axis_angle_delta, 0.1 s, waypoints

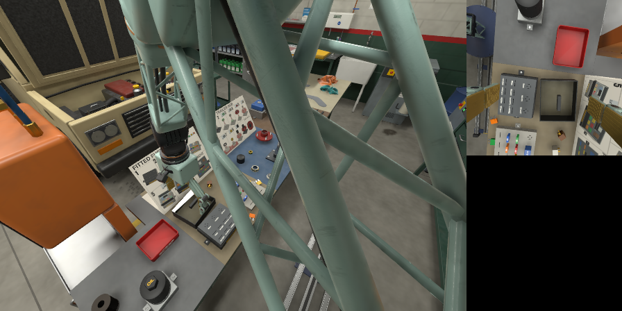R 290 675 236, -2 1 -100, 0 100 1, 176. Camera 47 260 871, 60 44 -67, 59 -80 0

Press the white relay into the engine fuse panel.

position: 6.4 -2.5 0.4; rotation: -0.49 -0.86 -0.12 1.1; gripper: 17.6
